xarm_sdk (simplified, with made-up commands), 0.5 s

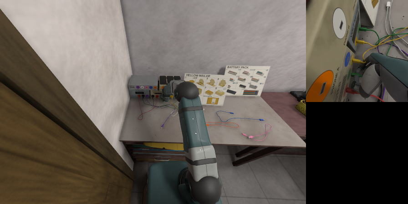R 741 126 33, 58 57 -59, -12 -65 -75, 0, tips 16 35 106, 19 56 109, 6 45 63. Base. Camera 18 176 757, 68 3 -74, 4 -100 0
arm.set_servo_cartesian([741.2, 126.0, 33.4, -128.0, -18.0, -31.9])
arm.set_gripper_position(2)
arm.move_thumb(16.0, 35.3, 106.3)
arm.move_index(18.6, 56.0, 109.1)
arm.move_middle(6.4, 44.9, 62.8)
base.move(0.0, 0.0, 0.0)

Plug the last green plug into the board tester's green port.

arm.set_servo_cartesian([753.4, 128.3, 33.2, -128.0, -18.1, -31.6])
arm.set_gripper_position(0)
arm.move_thumb(19.9, 55.0, 94.4)
arm.move_index(22.7, 36.9, 94.9)
arm.move_middle(6.5, 45.4, 62.3)
